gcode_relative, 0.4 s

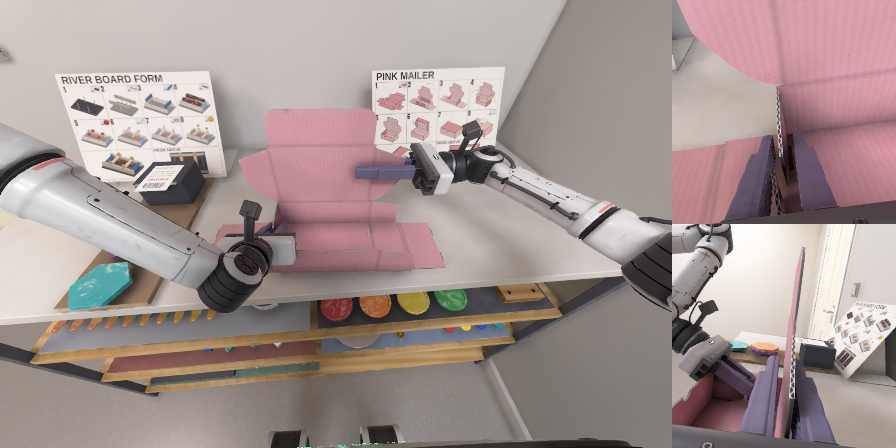R 556 -72 167, 0 100 0, 100 0 1, 12. L 530 121 26, 86 -2 -51, -2 -100 0, 20. Base. Camera 151 -3 423, 70 -3 -72, -4 -100 0

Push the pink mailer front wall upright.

T1 G91 G1 X0.1 Y-0.8 Z0.5 A0.0 B0.0 C0.0 S10.4
T2 G91 G1 X-0.4 Y-0.4 Z-0.5 A-0.1 B0.1 C0.5 S0.1
